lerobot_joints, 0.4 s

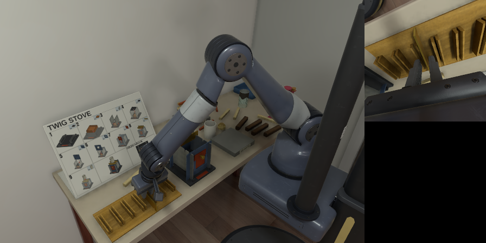R joints -63 54 84 -29 38 89, 351 423 49, 32 -2 -95, 7 100 0, 18. Torso joints 540. Base. Camera -210 749 748, 63 -56 -54, -66 -75 -1
{"j1.pos": -62.8, "j2.pos": 54.3, "j3.pos": 84.0, "j4.pos": -29.1, "j5.pos": 37.6, "j6.pos": 89.3, "grip.pos": 16, "t1.pos": 539.7, "forward.pos": 0.0, "left.pos": 0.0, "turn_left.pos": 0.0}

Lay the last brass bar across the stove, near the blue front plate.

{"j1.pos": -62.5, "j2.pos": 55.5, "j3.pos": 83.7, "j4.pos": -29.7, "j5.pos": 36.8, "j6.pos": 89.8, "grip.pos": 16, "t1.pos": 539.8, "forward.pos": 0.0, "left.pos": 0.0, "turn_left.pos": 0.0}
